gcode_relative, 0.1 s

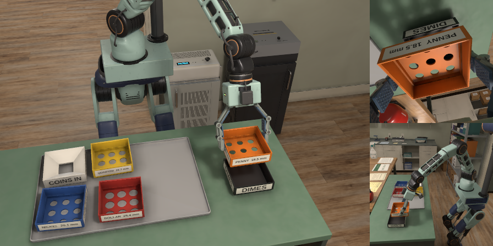R 620 264 116, 42 -1 -91, 3 100 0, 119. Base. Camera 1360 -93 864, -75 18 -64, 23 97 1

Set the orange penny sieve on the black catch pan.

G91 G1 X2.0 Y4.0 Z0.5 A0.0 B0.0 C0.0 S104.0
